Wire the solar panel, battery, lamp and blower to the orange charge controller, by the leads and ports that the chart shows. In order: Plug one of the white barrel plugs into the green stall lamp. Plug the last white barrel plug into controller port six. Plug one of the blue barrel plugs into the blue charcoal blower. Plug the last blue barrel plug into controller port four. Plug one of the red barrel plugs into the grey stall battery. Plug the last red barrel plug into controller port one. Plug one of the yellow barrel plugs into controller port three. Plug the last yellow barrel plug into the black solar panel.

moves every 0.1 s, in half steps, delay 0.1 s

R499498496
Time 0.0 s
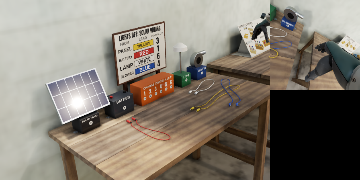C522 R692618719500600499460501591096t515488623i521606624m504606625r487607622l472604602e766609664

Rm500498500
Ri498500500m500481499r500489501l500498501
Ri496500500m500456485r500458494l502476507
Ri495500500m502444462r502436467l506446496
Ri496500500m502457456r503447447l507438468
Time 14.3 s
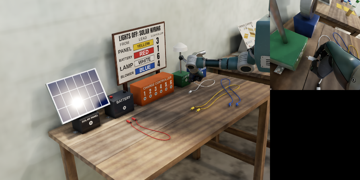C522 R580683719477594524579504562001t518534606i519556608m506545564r490543557l479541552e644632650

R490496510
R492498509
R492496506
R495498504
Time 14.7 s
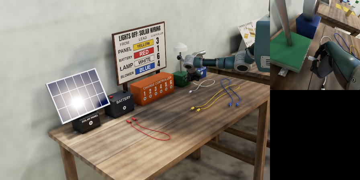C522 R578683721477594524579503561001t518534606i519556608m506545564r490543557l479541552e640630651

R497498502
Ri501495497
Rt502505498i501494497
Rt502506498m500500499r500500499l500501500
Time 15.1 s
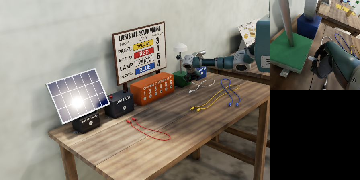C522 R578683722477594524579503561001t517535606i519556608m506545564r490543557l479541552e639630651

Rt502508496i501491495
Rt503514493i503486492m500500501r500499500
R497496500t503519489i504482488m500500501
R496496501t503520489m501500500r499500500
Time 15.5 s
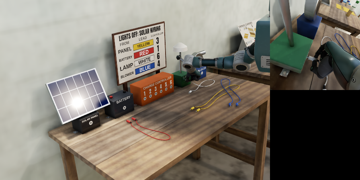C522 R577683722477594524579503561001t518535606i519556608m506545563r490543556l478542552e639630651

R494496505t503520488i504482487m500500499
R492496506i504481487r500501499l500500499
R490496507
R489496508
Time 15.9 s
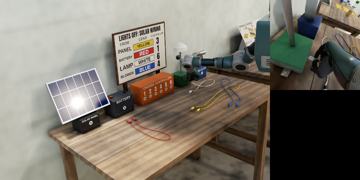C522 R577683723477594524579503561000t517535606i519556608m506545563r489543556l478542552e637629651

R489496508
R489496508
R490496507
hold
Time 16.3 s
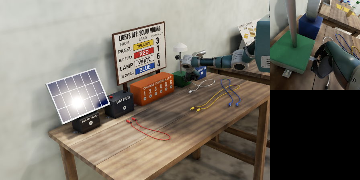C522 R576683724478594524580503560000t516535606i519556608m506545563r490543556l478542551e635628651

hold
R497496500e506496508
R505496494
R506496491
